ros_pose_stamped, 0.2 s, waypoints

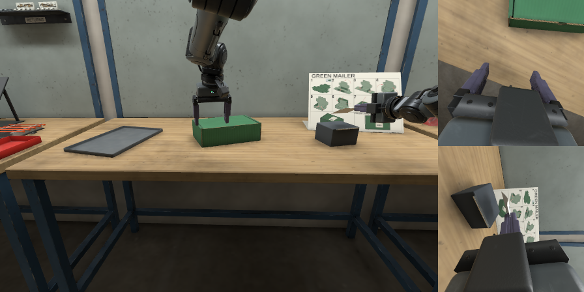R 310 -246 163, 98 -2 -18, 18 0 98, 0. L 354 289 143, 26 0 -97, 0 -100 1, 92. Base. Camera -395 415 323, 92 -18 -34, -20 -98 -2
right_pose: {position: {x: 0.3104, y: -0.2456, z: 0.1626}, orientation: {x: 0.546, y: 0.539, z: 0.448, w: 0.458}}
right_gripper: {position: 0.0003}
left_pose: {position: {x: 0.3542, y: 0.2892, z: 0.1431}, orientation: {x: 0.991, y: 0.000, z: 0.131, w: 0.002}}
left_gripper: {position: 0.0918}
base: {forward: 0.0000, left: 0.0000, turn_left: 0.000}

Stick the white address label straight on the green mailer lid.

right_pose: {position: {x: 0.3106, y: -0.2447, z: 0.1642}, orientation: {x: 0.545, y: 0.538, z: 0.450, w: 0.458}}
right_gripper: {position: 0.0012}
left_pose: {position: {x: 0.3543, y: 0.2897, z: 0.1432}, orientation: {x: 0.991, y: 0.000, z: 0.131, w: 0.002}}
base: {forward: 0.0001, left: 0.0002, turn_left: 0.000}
